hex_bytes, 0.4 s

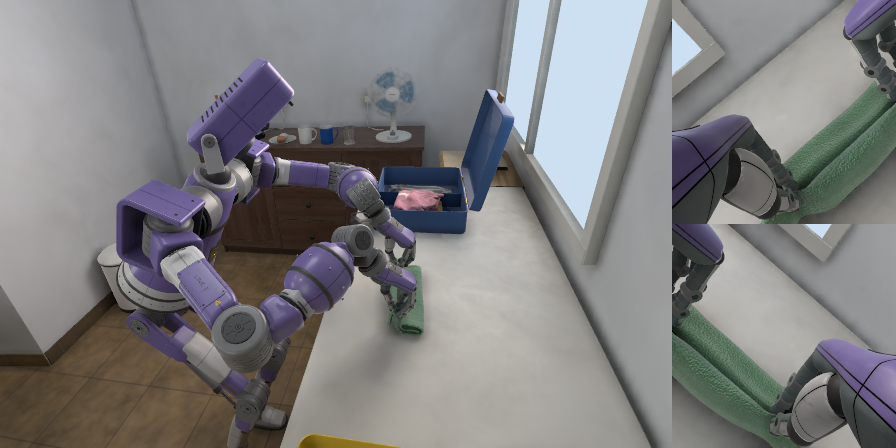R 98 632 706, -5 100 1, 100 5 -1, 0, tips 15 38 125, 21 51 126, 7 51 125, -13 47 121. L 125 633 868, -5 100 1, -95 -5 31, 0, tips 16 -37 126, 22 -52 126, 5 -51 125, -13 -47 121. Base. Camera 690, -4 49 87, 100 7 0

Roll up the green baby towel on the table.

7D88B17E3870812800FFF8008008008008008008008008008008008007EB7557DA793811801FFF800800800800800800800800800800800800800800800
